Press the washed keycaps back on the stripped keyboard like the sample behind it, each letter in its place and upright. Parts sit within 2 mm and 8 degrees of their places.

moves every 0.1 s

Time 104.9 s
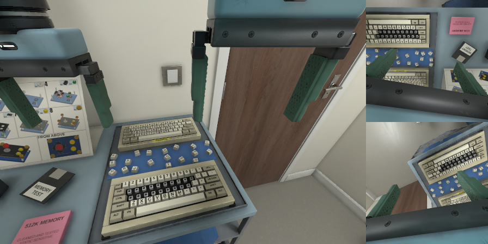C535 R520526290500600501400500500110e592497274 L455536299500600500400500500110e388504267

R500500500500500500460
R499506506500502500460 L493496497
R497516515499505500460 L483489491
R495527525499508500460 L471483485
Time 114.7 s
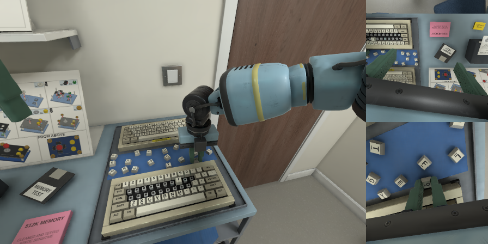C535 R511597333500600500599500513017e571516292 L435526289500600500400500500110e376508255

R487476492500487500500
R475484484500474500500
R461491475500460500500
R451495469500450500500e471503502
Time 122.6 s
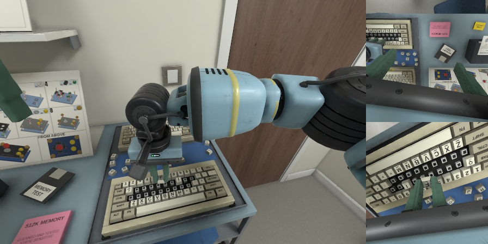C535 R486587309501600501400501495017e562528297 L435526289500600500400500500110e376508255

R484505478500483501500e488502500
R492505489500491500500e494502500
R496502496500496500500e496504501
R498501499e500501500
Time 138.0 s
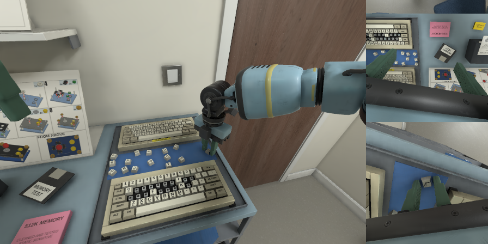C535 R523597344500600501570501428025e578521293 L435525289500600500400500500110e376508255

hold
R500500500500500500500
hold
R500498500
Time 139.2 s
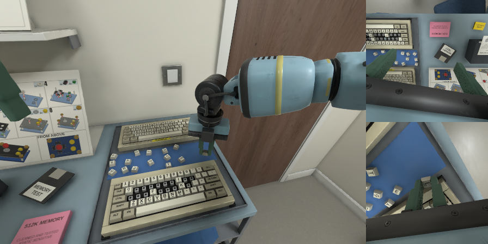C535 R518590334500600501599500489017e580517291 L435525289500600500400500500110e376508255

R487491476499451500500e502497498
R487494476500451500500e501500500
R488497476500451500500e502503501
R488499477499451500500e501503501
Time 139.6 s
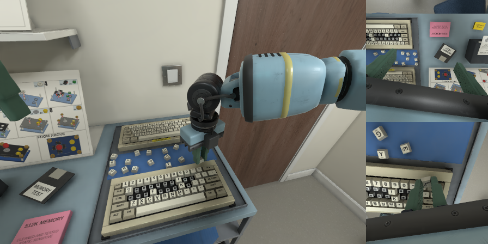C535 R513587324501600501580499560017e581517291 L435525289500600500400500500110e376508255

R488501477499451501500
R487500476499451501500
R487500476500451500500
R488500478500454500500e495502502
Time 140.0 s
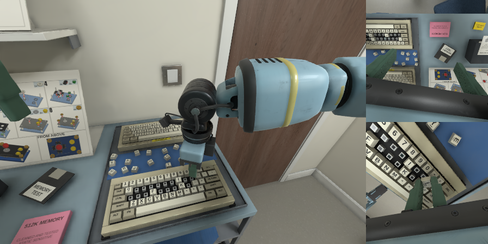C535 R508587315500600500528500596017e580519292 L435525289500600500400500500110e376508255

R491503482500463500500e496503502
R494505488500475500500
R497505494499487500500
R498502498499495500500
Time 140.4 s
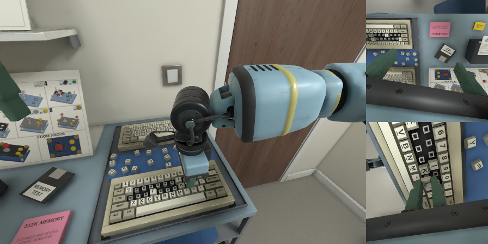C535 R504588308500600501479499598017e579521293 L435525289500600500400500500110e376508255

hold
R500500500
hold
hold
R501503500
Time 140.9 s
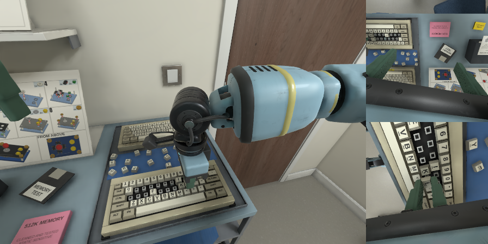C535 R504589308500600500477500597017e578521293 L435525289500600500400500500110e376508255

R501506500501501500500
R501506500
R500503500500500500510
R500501500500500500504
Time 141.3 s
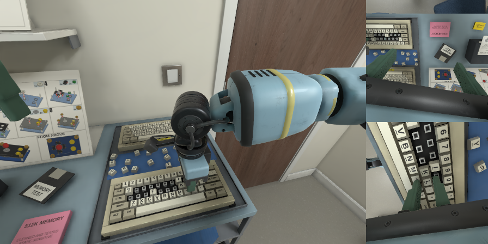C535 R504591308500600501478499597027e579522293 L435525289500600500400500500110e376508255

hold
R499498500
R499496500500500500473
hold
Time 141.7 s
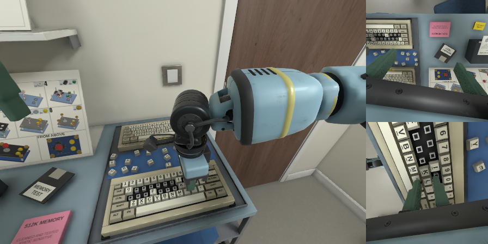C535 R504590308500600501478499598016e579522293 L435525289500600500400500500110e376508255

hold
hold
hold
R500504500
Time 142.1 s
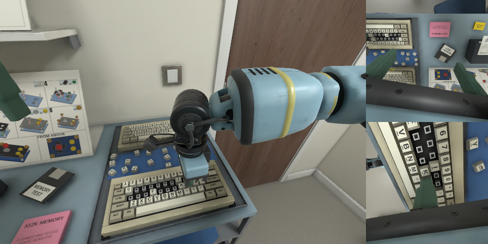C535 R504590308500600501478499598000e579522293 L435525289500600500400500500110e376508255

R500508500
R500511500
R500514500
R500514500
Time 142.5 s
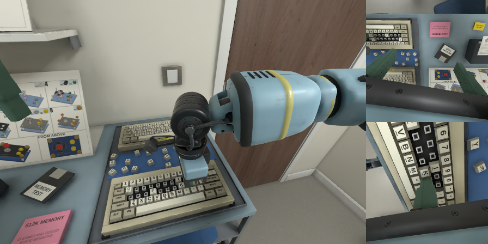C535 R504591308500600502478498598000e578523294 L435525289500600500400500500110e376508255

hold
hold
hold
R500504500 L503511509500500500460
R501493500499500500540 L507525518500499500460
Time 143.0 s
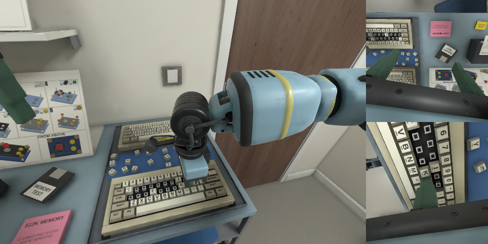C535 R504590308501600501478499598000e579522294 L436529291500600500400500499095e376508256

R508482498499500500540 L510537526499498500460
R518471496500500500540e520483489 L513544530500498500460
R528462493500500500540e528479484 L515549532500498500460
R533455492500500500540e533479480 L514550532500498500467
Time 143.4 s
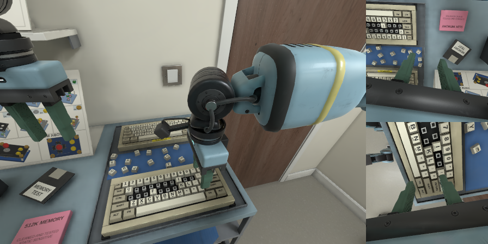C535 R513577306500600501478499598055e586517289 L442549304500600499400500496037e378514264

R535455492500500500540 L514550533501498500500
R536458491500500500540 L514550534501498500500e512515522
R537460491499500500533 L514549534501498500500e515513522
R537463491 L514550533500498500500e517515523
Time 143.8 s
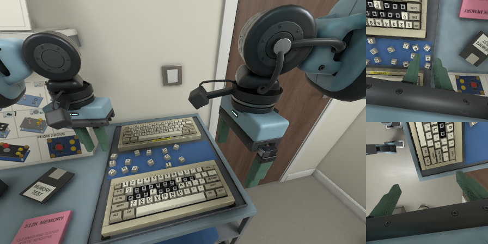C535 R529558302500600501478499598110e601510279 L448570319500600499400500493026e384520274

R537466491 L514550533500498500500
R535469492 L513548533501498500500
R527477493 L510537525501498500500
R519486495 L507524517
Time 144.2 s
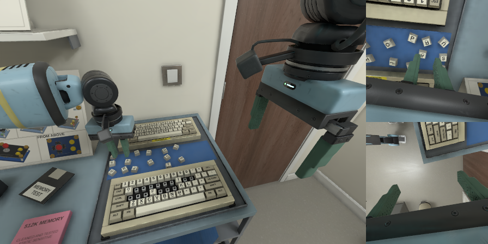C535 R542547298500600501478499598110e612509270 L453587330499600499400499491026e391529283

R509493497 L504512510
L501506504
R500500501
L500500500
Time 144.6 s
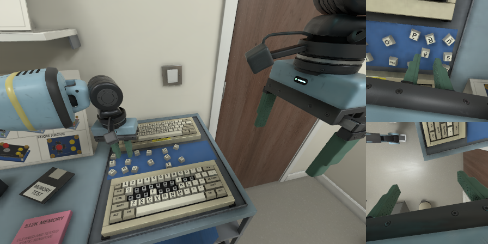C535 R544545298500600500478500598110e614509269 L454591332500600500400500490026e393531285

hold
hold
L502505499
L503510499
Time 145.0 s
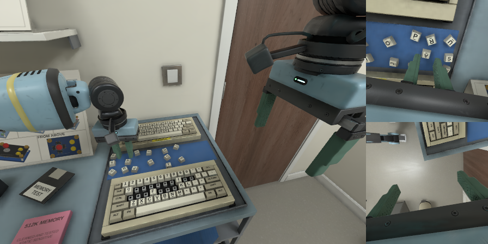C535 R544546298500600500478500598110e614509269 L454591332500600500400500490026e393531285

L502512500
L501512500
L500511500e499502500
L500509500e500501500
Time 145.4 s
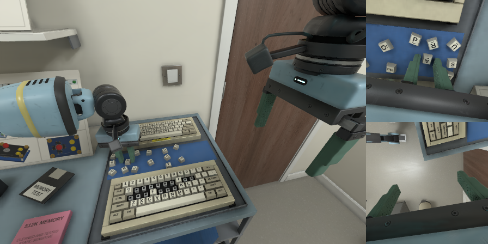C535 R544546298500600500478500598110e614509269 L455597332500600500400500490026e393533286

L500506500e501501501
hold
hold
L500499500500500499484
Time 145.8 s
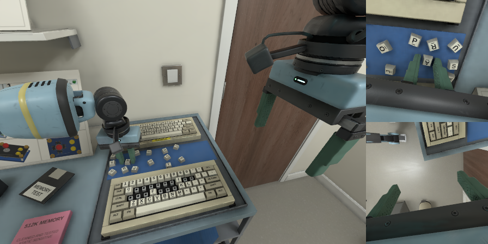C535 R544546298500600500478500598110e614509269 L455598332500600500400500490026e394533286

hold
hold
hold
L500499500
L500489500
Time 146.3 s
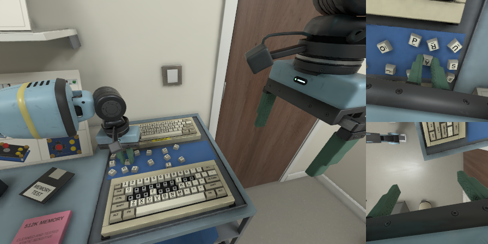C535 R544546298500600500478500598110e613509269 L455598332500600500400500490017e393533285

L501478498
L505477489500499500500
L510482476500497500500
L515486463500495501500e495487493
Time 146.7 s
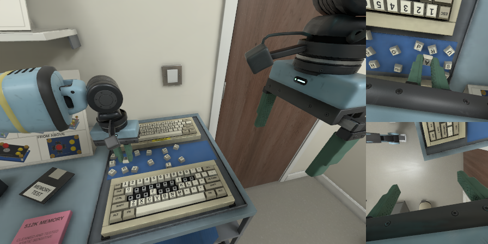C535 R544546298500600500478500598110e613509269 L458589325500600500401500487017e392529284

L518489455500495500500e497485493
L520494451500494500500
L520499452499494500500
L516502463499496500500
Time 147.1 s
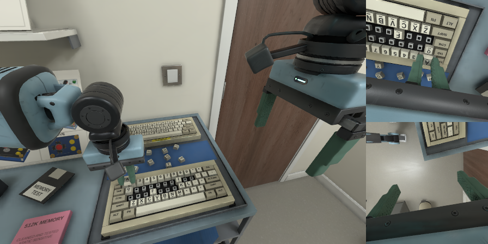C535 R544545298500600500478500598110e613509269 L466586304500600500402500479017e392524282

L510505476499497500500
L505505487
L502503495
L501501499
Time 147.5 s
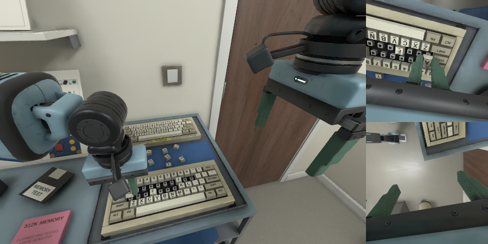C535 R544545298500600500478500598110e614509269 L468588299500600500403500477017e393524282

hold
L500500500
hold
L499501500
L499505500
L499509499501500499500
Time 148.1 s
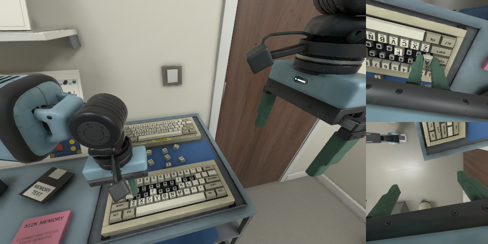C535 R544545298500600500478500598110e613509269 L468589299500600500403500477017e393525283

L499508499
L499505500500500500510
L500502500500500500504
hold
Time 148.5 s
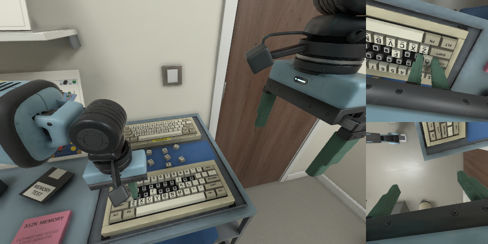C535 R544545298500600500478500598110e613509269 L468591299501600501403501477017e392526283

hold
hold
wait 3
L500500500
L500498500
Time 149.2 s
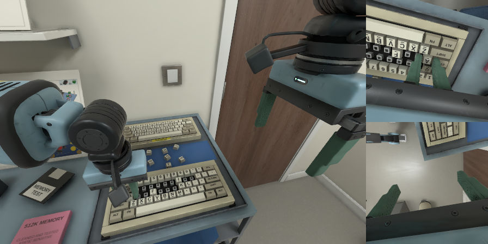C535 R544545298500600500478500598110e614509269 L468591299501600501403501477021e392526283

L500496500500500500479
hold
hold
hold
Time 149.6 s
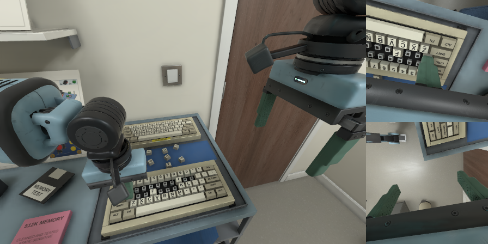C535 R544545298500600500478500598110e613509269 L468590299501600501403501477000e392525282

L500501500
L500504500
L500508500e501501501
L500510500e501500501
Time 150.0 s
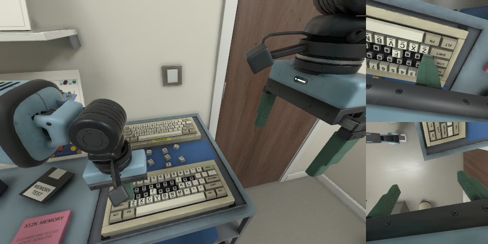C535 R544545298500600500478500598110e613509269 L468591299501600501403501477000e392525282

L500514500
L500515500
hold
hold
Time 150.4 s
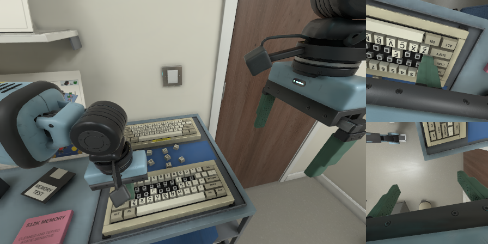C535 R544546298500600500478500598110e614509270 L468592300501600501403501477000e392526283

hold
L500504500
L501495501499500500525
L507491510499499500500
